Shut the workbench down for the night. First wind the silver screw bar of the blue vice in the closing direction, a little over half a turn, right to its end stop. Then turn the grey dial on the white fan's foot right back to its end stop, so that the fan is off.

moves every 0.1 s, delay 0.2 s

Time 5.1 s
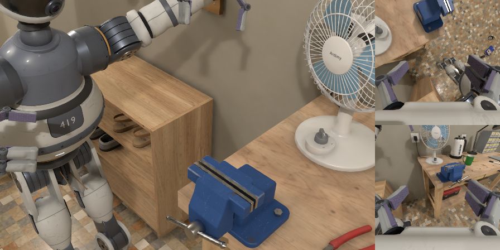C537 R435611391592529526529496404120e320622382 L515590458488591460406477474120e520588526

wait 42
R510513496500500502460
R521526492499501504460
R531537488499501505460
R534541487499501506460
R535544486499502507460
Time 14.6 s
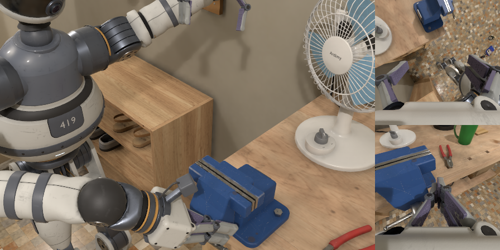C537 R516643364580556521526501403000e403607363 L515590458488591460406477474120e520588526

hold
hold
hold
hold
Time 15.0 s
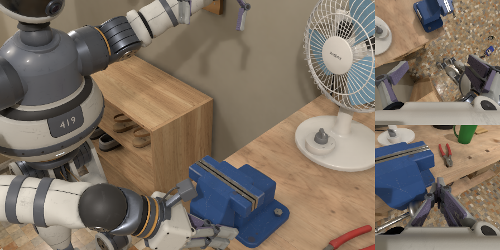C537 R516645364580556521525500403000e403608363 L515590458488591460406477474120e520588526

R498502499
R492494497
R484485495500500501540
R474477492500501501540
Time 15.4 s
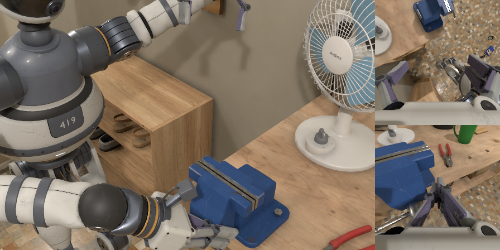C537 R516645364580556521525500403000e403608363 L515590458488591460406476474120e520588526

R469476492500500501540
R466478491500500500540
R465481491500499500540
R467484492500499501540
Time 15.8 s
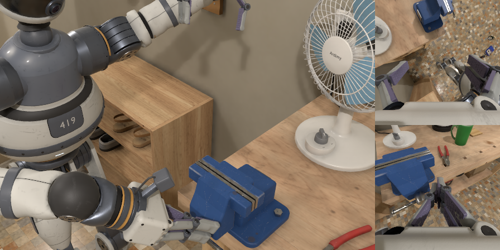C537 R506636361580556520524500403001e394603360 L515590458488591460406476474120e520588526

R472487493500499501537
R483492496
hold
hold
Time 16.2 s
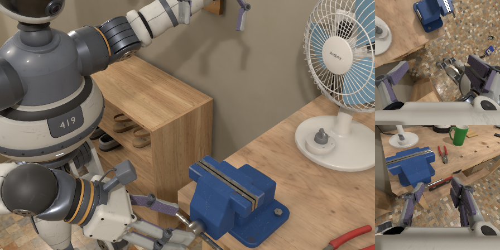C537 R493630357580556520525499403068e382601359 L515590458488591460406476474120e520588526

hold
hold
hold
hold
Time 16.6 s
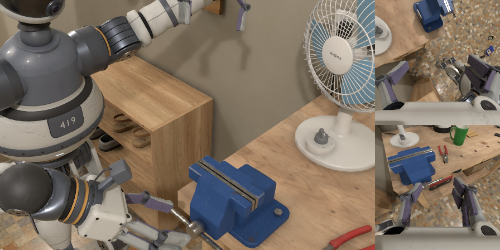C537 R493630358580556521525500403069e380601359 L515590458488591460406477474120e520588526

R500500500
hold
hold
hold
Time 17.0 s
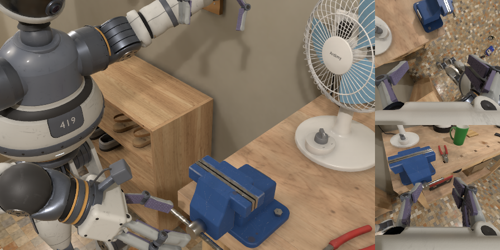C537 R493630358580557521525500403069e381601359 L515590458488591460406477474120e520588526

hold
hold
hold
hold
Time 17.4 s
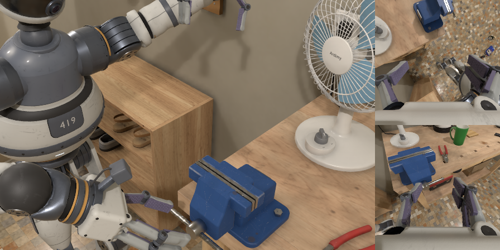C537 R493629358580557521525500403069e381601359 L515590458488591460406477474120e520588526

hold
hold
hold
hold
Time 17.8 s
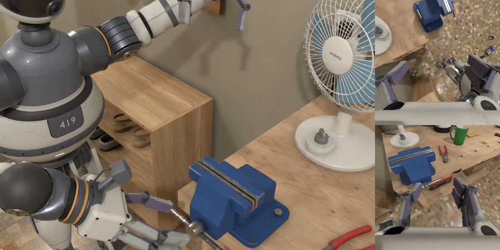C537 R493629358580557521525500403069e381601359 L515590458488591460406477474120e520588526

hold
hold
hold
hold
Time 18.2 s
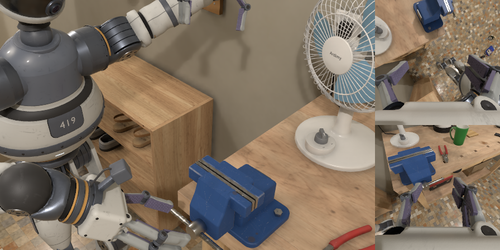C537 R493629358580557521525500403069e381601359 L515590458488591460406477474120e520588526

hold
hold
hold
hold
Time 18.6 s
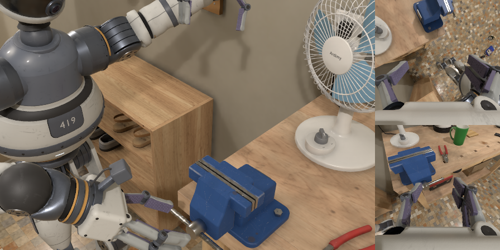C537 R493630358580557521525500403069e381601359 L515590458488591460406477474120e520588526

hold
L510511497497494496460
L521522495495488493460
L528529494493484491460
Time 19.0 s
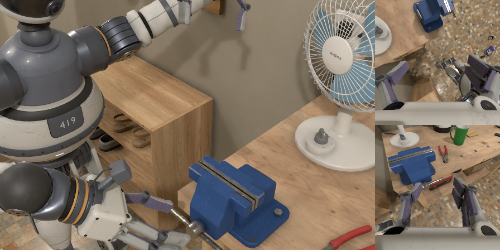C537 R493629358580557521525500403069e381601359 L515590458489591460406477474120e520588526

L529529495493484491500
L529529494492483490460
L528529494492483490460
L528529495492483490460
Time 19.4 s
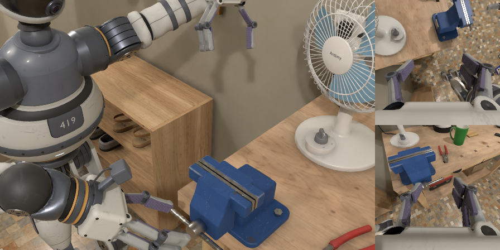C537 R493630358580557521525500403069e380601359 L526601456509587452411485456091e520595533

L528529495493484490500
L529529495493484491500
L529529494492483490500
L528529495492483490500
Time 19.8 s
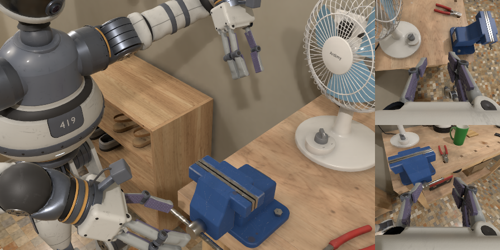C537 R493629358580557521525500403069e380601359 L537613453532579448422491438043e519603539

L527529495492483490500
L528529495493483490500
L528529495493483490500
L528528495493484490500
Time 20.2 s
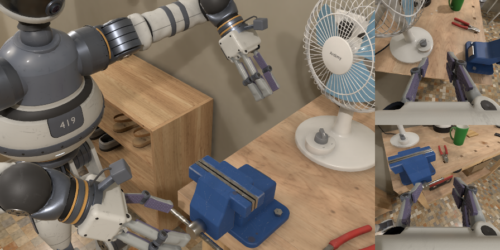C537 R493629358580557521525500403069e380601359 L549625451553568450437492422042e518609542

L527529495492484490500
L526528495492484490500
L524526496493485491500
L515516497495491494500
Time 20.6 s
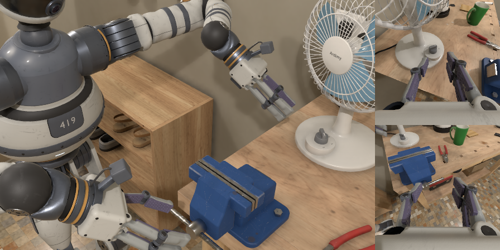C537 R493629358580557521525500403069e380600359 L560636448572556458455491411042e520611540

L506507499498496497500
hold
hold
hold
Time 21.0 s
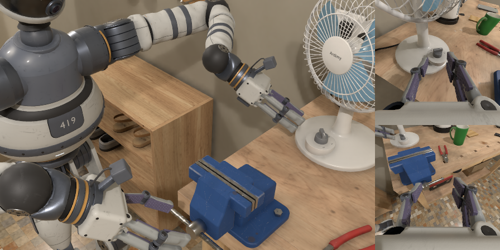C537 R493629358580557521525500403069e380600359 L565642447580548464465489407042e522612536

hold
hold
hold
hold
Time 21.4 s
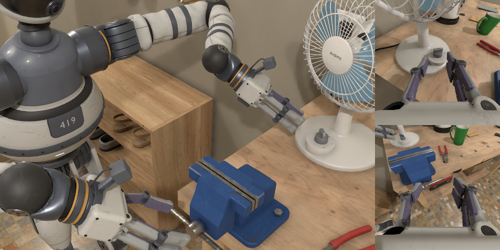C537 R493629358580557521525500403069e381601359 L565642447580548464465489407042e522612535

hold
hold
L511506497499503498500
L522512493498505496500
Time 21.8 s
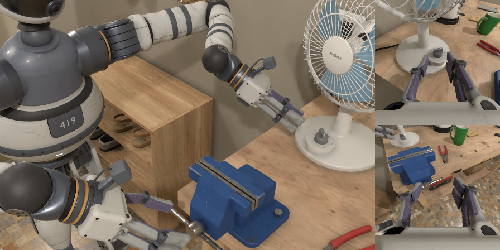C537 R493630358580557521525500403069e381601359 L565642447580548464465489407042e522612535

L528514490498504496500
L526509489
L523506489500501499500
L518504491
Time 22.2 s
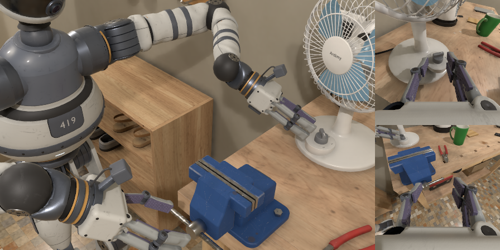C537 R493630358580557521525500403069e380601359 L573646444580544460460489409042e523613535

L511502494
hold
hold
L500500500499500500483
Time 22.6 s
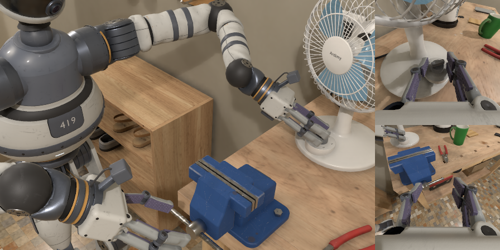C537 R493630358580557521525500403069e380600359 L579647441580544459460489409042e524613531

L500500500
hold
hold
hold
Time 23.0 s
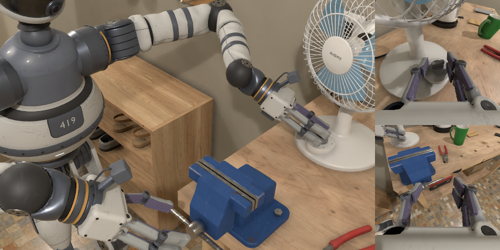C537 R493630358580557521525500403069e381601359 L579647441580544459460489409041e524613531

hold
hold
L500500501500500500493
L500500501500500500504
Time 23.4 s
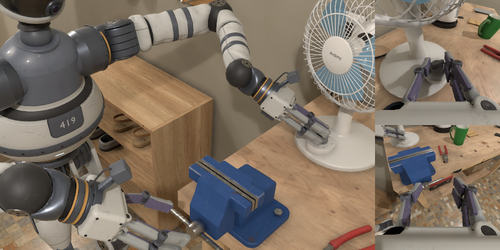C537 R493630358580557521525500403069e381601359 L579647441580544459460489409031e524613531

hold
hold
hold
hold
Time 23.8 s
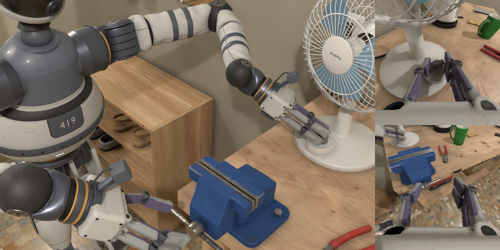C537 R493630357580557521525500403069e380601359 L579647441580544459460489409031e524613531

hold
hold
hold
L500500500501492500500
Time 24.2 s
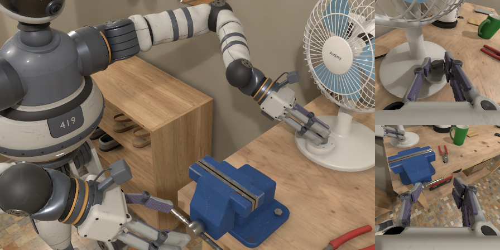C537 R493630357580557521525500403069e381601359 L579647441580544459460489409031e524613531

L500500499501484501500
L500500499501479502500e511495464
L500500499500479502500
L500500499500479502500
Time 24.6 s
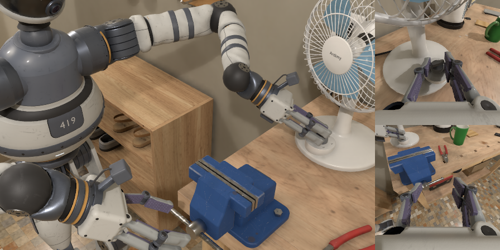C537 R493630357580557521525500403069e381601359 L579647441585545471473489404031e526611526

L500500499500479502500
L500500499500480502500
L501500499500480502500
L501500499500480502500
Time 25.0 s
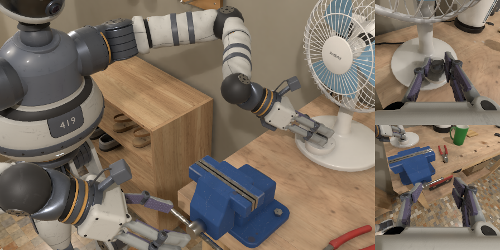C537 R493630357580557521525500403069e380600359 L579647440588548498503489401031e529609510

L501500499499480501500
L501500499499480501500
L501500499499479501500
L501500500499480501500
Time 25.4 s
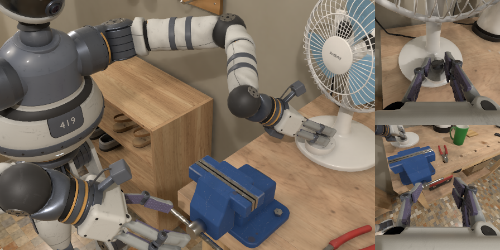C537 R493630357580557521525500403069e381600359 L579647440583550523532490406031e529608495

L500501500499482501510
L500500500499488501509
hold
hold
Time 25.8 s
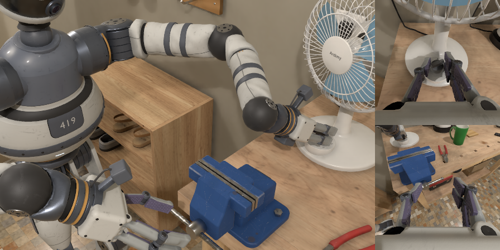C537 R493630357580557521525500403069e381600359 L579647439573553544557490419031e526609481

L500500500
hold
L500500500500502500500
L500500500501508499500
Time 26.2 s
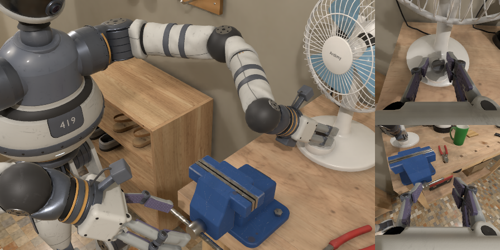C537 R493629358580557521525500403069e380601359 L579647439572553545559490420040e525610479

L500500501501516498500
L500500501501520498500
L500500501500522499500
L500500501500521499500
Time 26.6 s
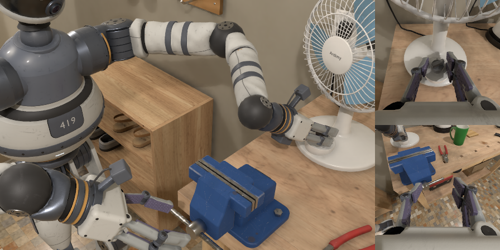C537 R493630357580557521525500403069e381601359 L579647439579551535546489412040e527609484

L500501502501521498500
L500500502501521498500
L500500501500521498500
L500500501500521498500
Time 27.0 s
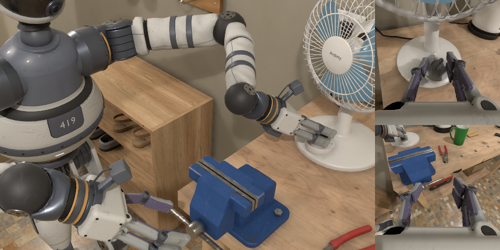C537 R493630358580557521525500403069e381601359 L579647440587549511518489402040e529608499

L501500501500521498500
L501500502500522498500
L501500502499522498500
L501500502499521498500
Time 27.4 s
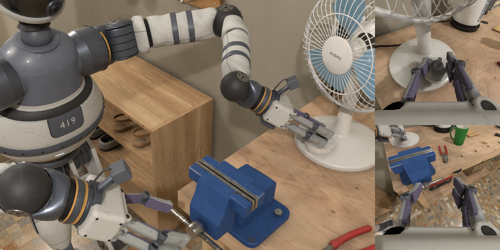C537 R493630358580556521525500403069e380601359 L579647440587546485489490401040e529609513

L501500502499520499500
L500500501499513499500
L500500501
L500500500500501500500
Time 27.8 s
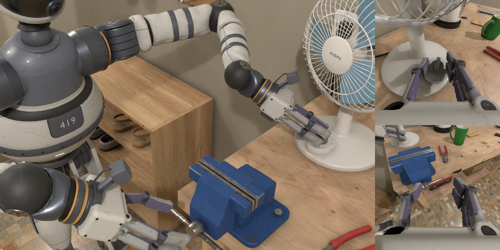C537 R493630358580557521525500403069e380601359 L579647441581544461462489408040e525612528

L501500500500500500485
hold
L501500500500500500500
hold
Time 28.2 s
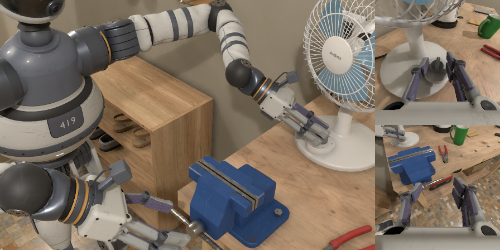C537 R493630358580557521525500403069e381601359 L579647441580544459460489409040e524613531

hold
hold
L500500500500499500495
L500501499500492501500
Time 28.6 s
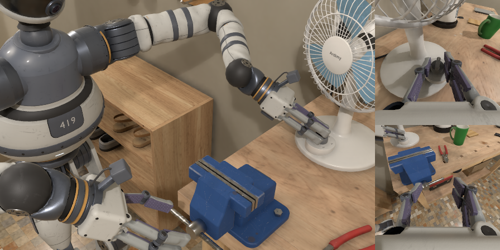C537 R493629358580557521525500403069e381601359 L579647441580544459460489409030e524613531

L500501498500484502500
L500501498501480502500
L500501498500479502500
L500501498500479502500
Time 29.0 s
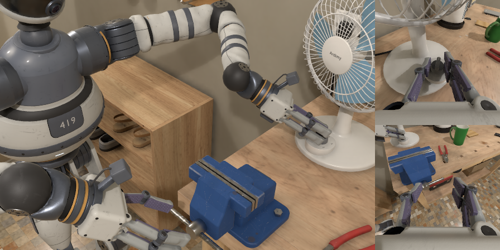C537 R493630358580557521525500403069e380601359 L579647441585545472474489404030e526611526

L500501498500479502500
L500501498500480502500
L500501498499480502500
L501501499499480502500
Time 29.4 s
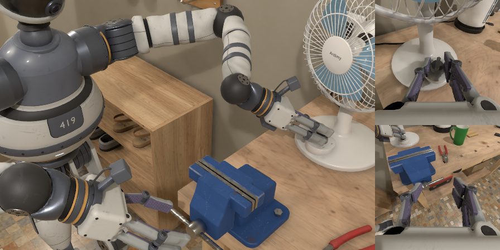C537 R493630358580557521525500403069e381600359 L579647440588547498503490401030e529608510

L501501499499480502500
L501501499499479502500
L501501499499479502500
L501501499499480502500
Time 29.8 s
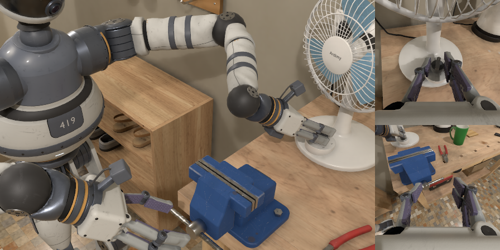C537 R493630357580557521525500403069e381600359 L579647440583550523532489406030e529607495

L501501499499481501500
L501501500500485501500e491500472
L501501500500489501500
hold
